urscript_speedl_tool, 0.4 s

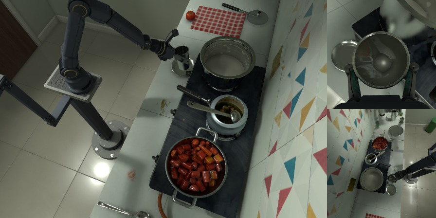R 53 869 726, 76 64 13, 39 -27 -88, 64. Camera 1093, -5 89 45, 100 6 0

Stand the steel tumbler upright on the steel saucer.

speedl(in_tool([-0.034, -0.211, 0.168, 0.14, -0.13, 0.56]), a=5)
rq_move(109)
